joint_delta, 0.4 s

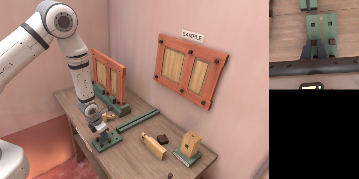R joints 28 51 124 5 -14 0, 481 -226 823, 28 -17 -95, -54 -84 -1, 13. Torso joints 608. Base. Camera -95 -546 1503, 82 24 -52, 31 -95 5

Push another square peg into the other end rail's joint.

R477462516537505461487 B500500500
